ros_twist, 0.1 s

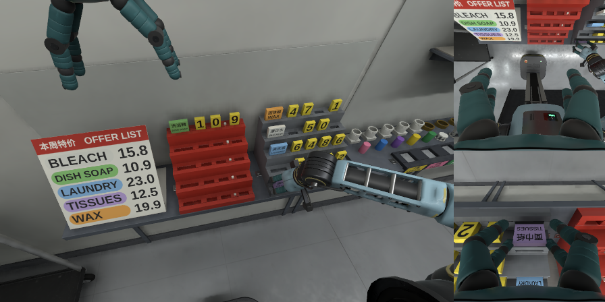R 440 -282 870, 39 0 -92, 0 100 0, 62, tips 19 -39 131, 19 39 131, -19 35 131, -19 -34 131. L 418 68 1319, 0 0 -100, 0 -100 0, 112, tips 19 66 131, 19 -66 131, -19 -66 131, -19 66 131. Base. Head -11 49. Camera 130 -17 1450, 65 -13 -75, -20 -98 0

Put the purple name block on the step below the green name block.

right_twist: {linear: {x: -0.056, y: 0.035, z: 0.147}, angular: {x: 0.00, y: 0.00, z: 0.00}}
right_gripper: {position: 0.062}
right_thumb: {thumb_x: 0.000, thumb_y: 0.000, thumb_z: 0.000}
right_index: {index_x: 0.000, index_y: 0.000, index_z: 0.000}
right_middle: {middle_x: 0.000, middle_y: 0.000, middle_z: 0.000}
right_ring: {ring_x: 0.000, ring_y: 0.000, ring_z: 0.000}
left_twist: {linear: {x: 0.000, y: 0.000, z: 0.000}, angular: {x: 0.00, y: 0.00, z: 0.00}}
left_gripper: {position: 0.112}
left_thumb: {thumb_x: 0.000, thumb_y: 0.000, thumb_z: 0.000}
left_index: {index_x: 0.000, index_y: 0.000, index_z: 0.000}
left_middle: {middle_x: 0.000, middle_y: 0.000, middle_z: 0.000}
left_ring: {ring_x: 0.000, ring_y: 0.000, ring_z: 0.000}
cmd_vel: {linear: {x: 0.000, y: 0.000}, angular: {z: 0.00}}
head: {pan: 0.00, tilt: 0.00}
